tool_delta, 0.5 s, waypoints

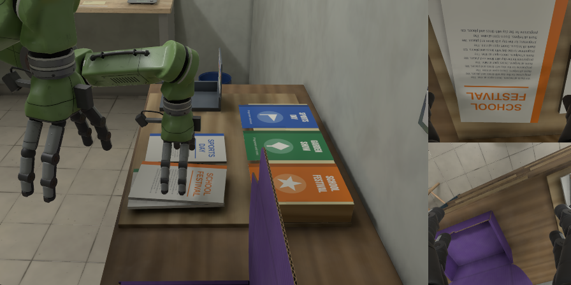R -215 378 578, 0 100 0, 34 0 94, 126, tips 18 -74 147, 18 74 147, -18 74 147, -18 -74 147. L -71 568 853, 0 100 1, 7 -1 100, 126, tips 18 89 137, 18 -89 137, -18 -89 137, -18 89 137. Base. Camera 644, 1 50 86, 100 -2 0

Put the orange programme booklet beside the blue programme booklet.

R500500500500500500500 L500504533501500500500t500501501i500501500m500500500r500500500 B500500500
